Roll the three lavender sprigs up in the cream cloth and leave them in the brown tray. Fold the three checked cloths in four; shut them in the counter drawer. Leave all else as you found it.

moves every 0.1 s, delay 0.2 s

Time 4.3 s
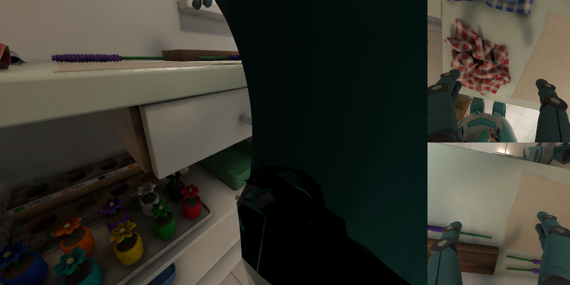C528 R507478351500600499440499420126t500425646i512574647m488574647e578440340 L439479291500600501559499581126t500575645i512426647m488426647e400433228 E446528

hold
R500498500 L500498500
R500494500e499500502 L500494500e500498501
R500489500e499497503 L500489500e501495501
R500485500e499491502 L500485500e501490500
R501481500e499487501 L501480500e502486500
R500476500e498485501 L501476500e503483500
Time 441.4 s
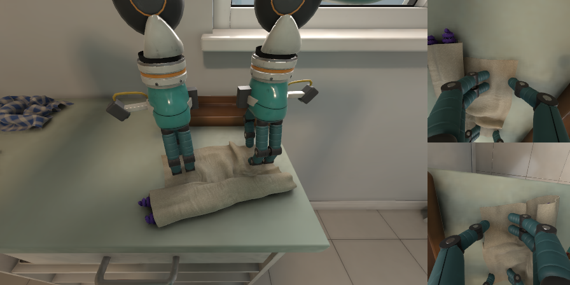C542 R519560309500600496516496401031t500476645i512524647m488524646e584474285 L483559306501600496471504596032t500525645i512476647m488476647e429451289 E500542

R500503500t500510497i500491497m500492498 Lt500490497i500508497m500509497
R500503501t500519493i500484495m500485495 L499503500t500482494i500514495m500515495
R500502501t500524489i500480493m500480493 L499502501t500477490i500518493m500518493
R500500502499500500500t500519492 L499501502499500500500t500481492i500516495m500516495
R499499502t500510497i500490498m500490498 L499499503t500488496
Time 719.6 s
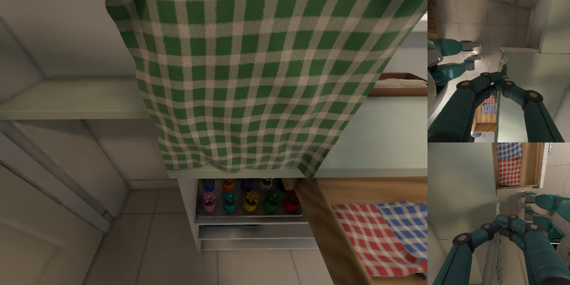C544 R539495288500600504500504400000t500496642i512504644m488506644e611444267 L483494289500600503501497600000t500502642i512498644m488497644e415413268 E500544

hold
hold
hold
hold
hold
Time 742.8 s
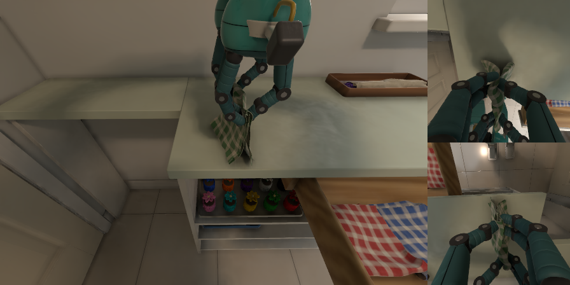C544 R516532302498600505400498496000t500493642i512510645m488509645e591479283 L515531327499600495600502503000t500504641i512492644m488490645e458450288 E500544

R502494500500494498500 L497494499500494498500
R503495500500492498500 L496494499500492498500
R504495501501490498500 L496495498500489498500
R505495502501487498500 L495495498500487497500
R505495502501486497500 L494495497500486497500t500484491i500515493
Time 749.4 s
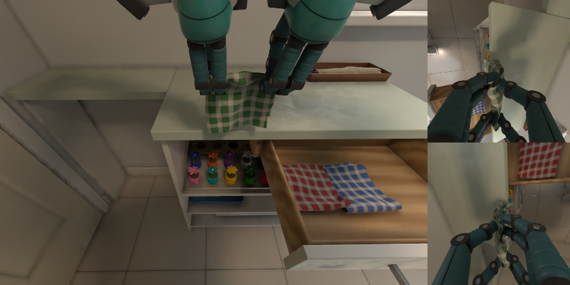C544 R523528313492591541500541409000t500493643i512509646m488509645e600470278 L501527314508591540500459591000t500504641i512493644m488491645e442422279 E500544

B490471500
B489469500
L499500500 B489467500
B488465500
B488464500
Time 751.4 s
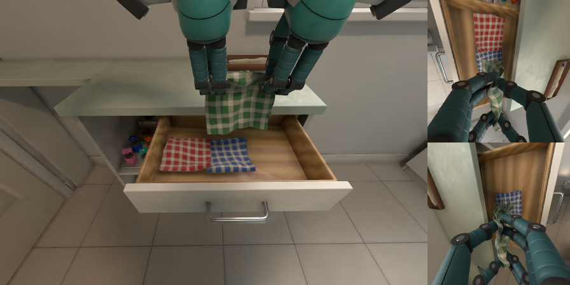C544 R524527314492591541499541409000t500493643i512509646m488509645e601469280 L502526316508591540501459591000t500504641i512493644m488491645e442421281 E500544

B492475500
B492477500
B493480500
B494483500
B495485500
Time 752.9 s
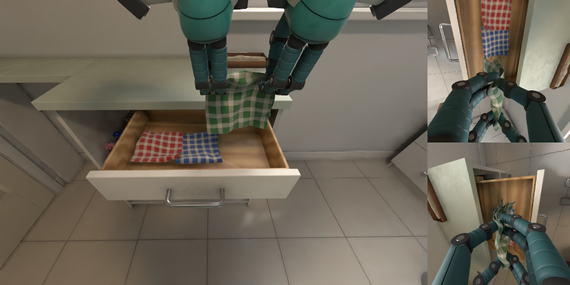C545 R523528314492591541500541409000t500493643i512509646m488509645e602469279 L501527315508591540500459591000t500504641i512493644m488491645e444422279 E500544

hold
hold
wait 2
R502502507501500500500 L501503507501500500500
R504505515502500499500 L503505515502501499500
R506509521503501498500 L505508521502501498500
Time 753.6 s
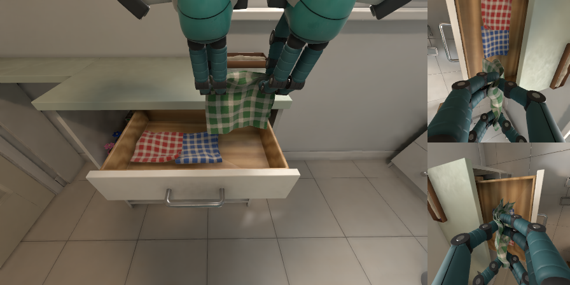C545 R523528314492591541500541409000t500493643i512509646m488509645e602469279 L501527315508591541500459591000t500504641i512493644m488491645e444422279 E500544

R507510525503501498500 L505510526503501498500
R508512528503501498500 L506513528504501498500e506517507
R508514530504501498500 L507514530505501498500e508518507
R508515529505501498500 L506515529505501498500e507520507
R507517527505501498500 L505517528505501498500e506522507
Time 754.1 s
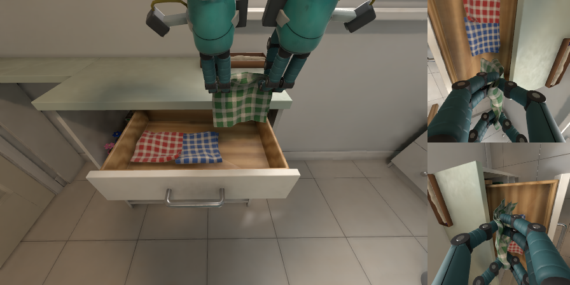C545 R526533327496589546500546411000t500493643i512509646m488509645e601471279 L504532328511588545500454589000t500504641i512493644m488491645e445429282 E500544

R506516524505501499500 L504516525505501499500e506520506
R505517520504500499500 L503517520505501499500e506520506
R504518516504500499500 L502518516505500499500
R502518514505500500500 L501519513504500500500
R501521511505500500500 L500521512504500500500
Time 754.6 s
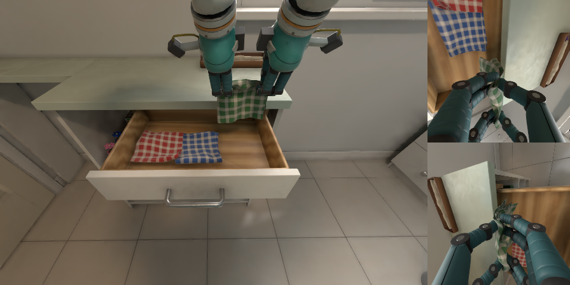C545 R529542340498585553500553415000t500493643i512509646m488509645e598476280 L507541342514584552501447585000t500504641i512493644m488491645e449440286 E500544

R502523510505501500500 L500523511505500500500
R502523509505500500500 L500523509505500499500
R502523508504500500500 L500522508504500499500e504523502
R502522506503500500500 L500521506503500500500e505520501
R502519503 L500518503e504518500
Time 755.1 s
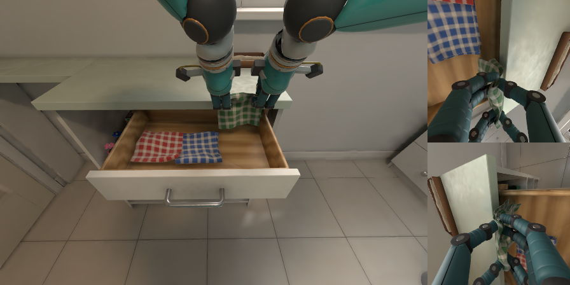C545 R529553346498580560500560420000t500493643i512509646m488509645e595484280 L507553347514580559500441581000t500504641i512492644m488491645e451453288 E500544

R502516500501500500500 L500516500501500500500e502515500
R502512498 L500512499e501511500
R501513495 L500513494e500510500
R501510494 L500510493e500508500
R501510492 L500509493e499507500
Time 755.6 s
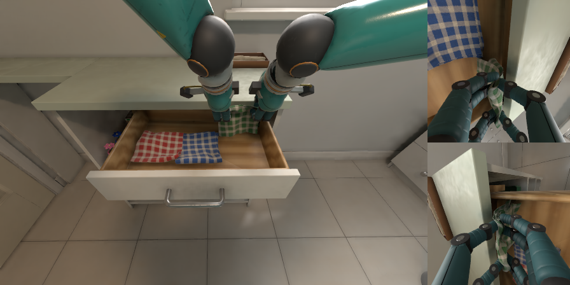C545 R529563347498579561500561421000t500493643i512509646m488509645e593490278 L507562348514578560500439579000t500504641i512492644m488491645e453462288 E500544

R501512491 L500511492e499508500
R501513491499501500500 L500512491e500509500
R501513491498501500500 L499513491499500500500e500508500
R501515490497500500500 L499515489497500500500e500508499
R501515489496500500500 L499515489495500500500
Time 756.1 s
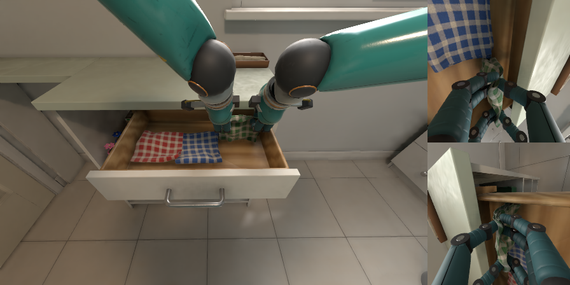C545 R530568342499579561500561421000t500493643i512509646m488509645e594494277 L508567344514578560500439579000t500504641i512492644m488491645e453466288 E500544

R500514490496500500500 L499513490495500500500
R500515489495500500500 L499514489495500500500
R501513489494500500500 L499513489495500500500
R501511490495500500500 L499510490495500500500
R500511490495500500500 L499510490495500500500
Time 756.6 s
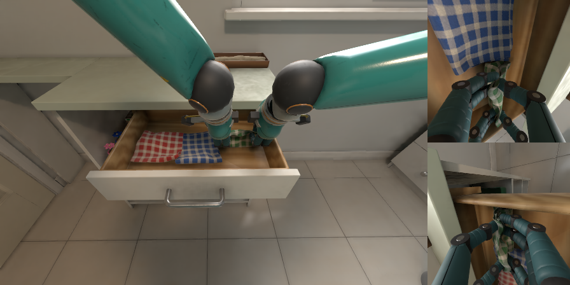C545 R530576336499584554500554416000t500493643i512509646m488509645e593497276 L508575338514583554501446584000t500504641i512492644m488491645e454470288 E500544

R501510490494500500500 L499509491495499500500
R501507492495500500500 L499507492495499500500
R501505494497500500500 L500505494496500500500e504499500
R501503496498500500500
R501501499 L500501499
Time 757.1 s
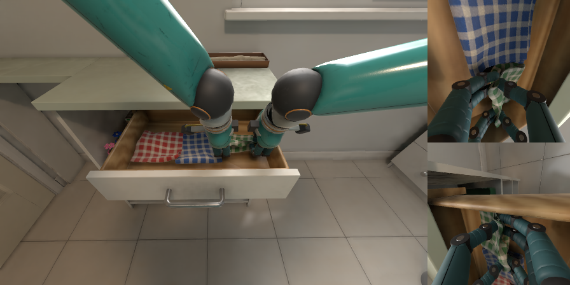C545 R530581331498588547500547412000t500493643i512509646m488509645e593498275 L508580333514588546500454589000t500504641i512492644m488491645e454472288 E500544

hold
L499500500
hold
R500502498499501500500 L499501498499500500500
R500504496497501500500 L499502496497500500500e496502500
R501505495496500500500 L499503494496500500500e494504500
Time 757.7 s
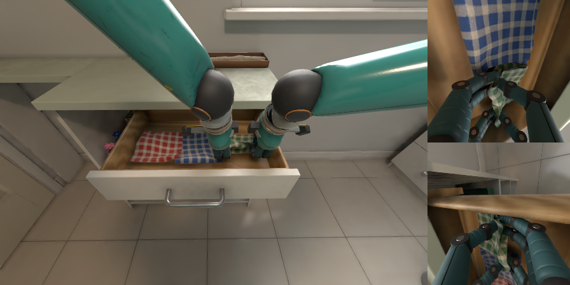C545 R530582331498589545500545411000t500493643i512509646m488509645e593498275 L508581332514588545500455589000t500504641i512492644m488491645e455472288 E500544

R501505494497500500500 L499502494495500500500e494504500
R501506494497500500500 L500502495496500500500e497502501
R501505495497500500500 L499502496497500500500e499501501
hold
L499499500499500500500
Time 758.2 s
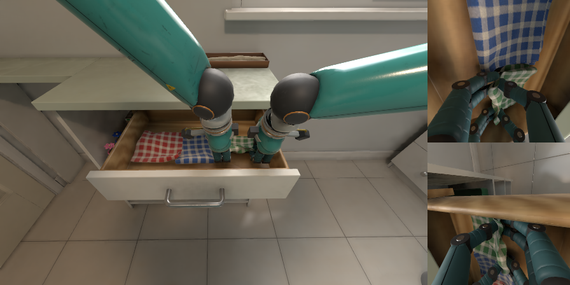C545 R530585328498592540500540408000t500493643i512509646m488509645e592499275 L508583329514591538500461592000t500504641i512493644m488491645e453474288 E500544

R501501500
hold
hold
R501500500497500500500 L499500501497500500500t500485492
R501501500495500500500t500513493i500488494m500488494 L499500501494500500500t500491496i500510496m500512495
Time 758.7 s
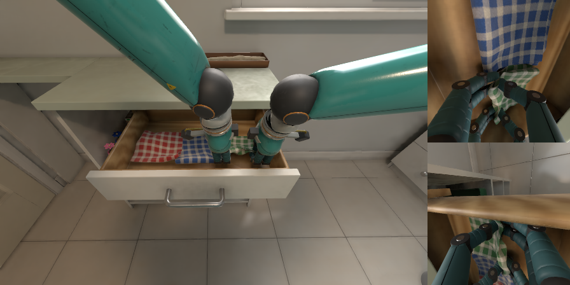C545 R530585327498592539500539408000t500493643i512509646m488509645e592499275 L508583328514592537501463593000t500504641i512493644m488491645e453474288 E500544

R501501500493500500500t500501500i500497499m500498499 L500499501491500500500t500503501i500501500m500502499
R501501499491500500500t500491502i500506501m500506501 L500499500489500500500t500512504i500492502m500494501
R500500499491500500500t500489503i500507501m500508501 L500499499489500500500t500514504i500490502m500493501
R499500498492500500500t500489503i500508501m500508502 L500500498489500500500t500513504i500490502m500492501
R499500498492500501500t500491501i500508500m500508500 L501500498489500500500t500510502i500491501m500492501
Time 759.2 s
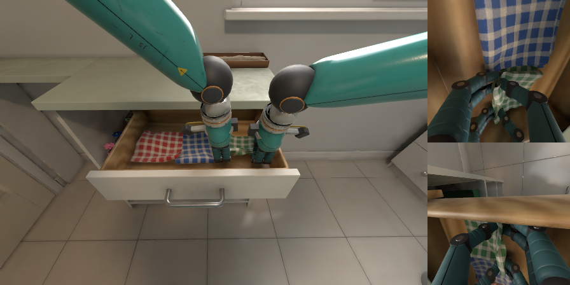C545 R530586327499596528500528404004t500489644i512511646m488510646e591498277 L507583328514596523500477597003t500510643i512490645m488489646e452475288 E500544

R500500498492500501500t500496500i500504500m500504500 L501500498490500500500t500504500i500496500m500496500
R500500497492500500500t500494500i500507500m500507500 L501499497491500500500t500506500i500493500m500493500
R499500496493500500500t500497500i500504500m500504500 L501499497491500500500t500502500i500497500m500497500
R499500496494500500500t500492500i500508500m500508500 L500499497493500500500t500507500i500492500m500492500
R499499497496500500500 L500499497496500500500
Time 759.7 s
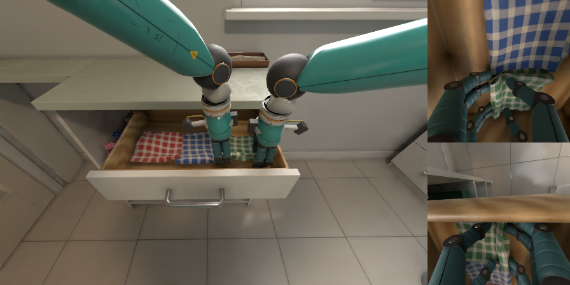C545 R530586325498599514500514401025t500478646i512521647m488520646e588497278 L507583326514599504500496600026t500522646i512479647m488479647e451481286 E500544

R500496498 L500496498
R500491499t500498500 L500492498501500500500i500498500
R500485499501500500500 L500486499503500500500
R500480499502500500500 L500481499504500500500
R500477499502500500500 L500479499505500500500
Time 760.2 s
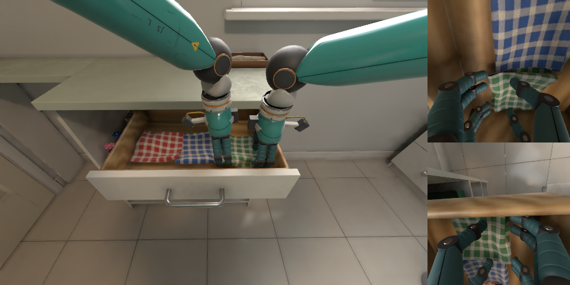C545 R530583323498600509500509400039t500471646i512527647m488527646e587496279 L507580325514599500500500600038t500528646i512473647m488472647e451481286 E500544

R500476499502500500500 L499479499505500500500
R500479499502500500500 L500481499504500500500
R500483500502500500500 L500485499504500500500
R500491500 L500492500
hold
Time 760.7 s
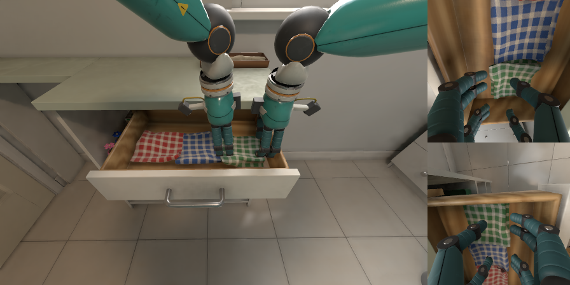C545 R530571323498599513500513401039t500471646i512527647m488527646e592489279 L508569325514599509500491600039t500528646i512473647m488472647e447469289 E500544

R500500500 L500500500
hold
R501498500 L499498500m500501500
R502491498501500500500 L497491497502500501500
R504482496502500500500 L495483494504500502500i500501500
R507474494503500500500e515482498 L492476490505499503500
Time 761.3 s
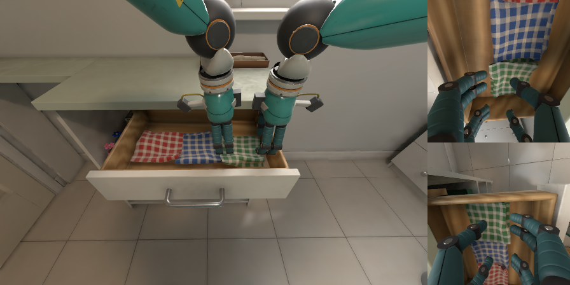C545 R530569323498599514500514401039t500471646i512527647m488527646e593488279 L507568324514598510500490599039t500528646i512473647m488472647e446466289 E500544

R509470492504500500500m500501500e518479496 L490473486506499503500t500499500e499460497
R511468491504500500500 L488473484507499503500
R512468491504500500500 L488475482508499503500i500501500m500501500
R512473490503500500500 L487481480508499503500
R512478491503500500500t500499500i500501500m500501500 L488487480508499503500
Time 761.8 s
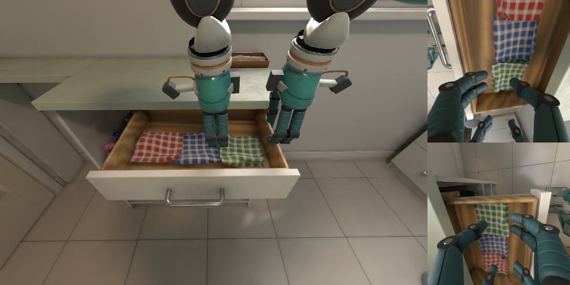C545 R534556320498598520500520402039t500471646i512527647m488528646e601479278 L503555319510597521500479598037t500528646i512473647m488473647e445448288 E500544

R513485491503500500500 L488495477508499503500
R514490491503500500500t500498500i500502500m500501500 L486502474508499503500
R515492491502500499500m500501500 L486507469509499503500
R515493491502500499500i500502500m500502500 L486510466509499502500e506512503
R516493490502500500500 L487512466509499501500e509518504
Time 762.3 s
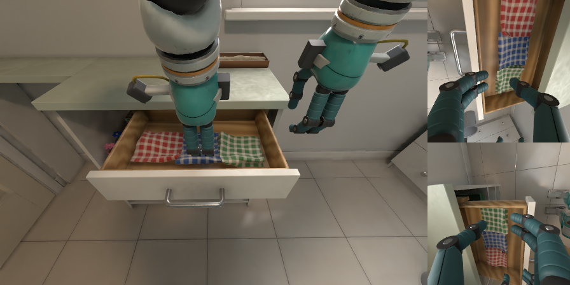C545 R541545315498597526500526403041t500470646i512528647m488528646e611472272 L496550307504593536500464593036t500527646i512474647m488474647e446438286 E500544

R518494489502501500500t500499500i500502500m500502500 L488513467509499501500e506529506
R518495490502501499500i500501500 L491514472508500501500e500538506
R517496490502500499500t500498500i500502500 L493516478507500501500e498542505
R516495491502500500500i500501500m500501500 L495519485507500500500e497543503
R516496491502500500500t500498500i500502500m500502500 L497523488506500500500e497544501
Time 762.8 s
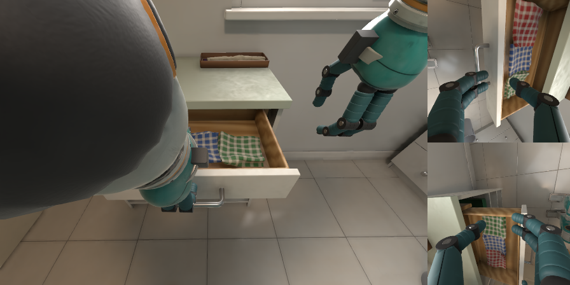C545 R550541310499595530499530405044t500469646i512530647m488531646e619468265 L489556289501586551500449586036t500527646i512474647m488474647e448451288 E500544

R515497492502500499500i500501500 L497526491505500500500
R513498493t500498500i500502500 L498527493504500500500
R511499494i500501500m500501500 L498525495503500500500
R508499495501500500500t500499500 L499520497502500500500
R504500497 L499511498
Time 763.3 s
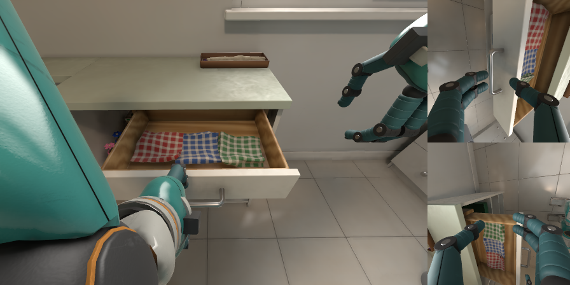C545 R559539305500594534500534406048t500467646i512532647m488532646e626465258 L488569283500580560500440580036t500527646i512474647m488474647e448473288 E500544

L500503500
hold
hold
L500506504
L501512509t500499500m500501500e502505499
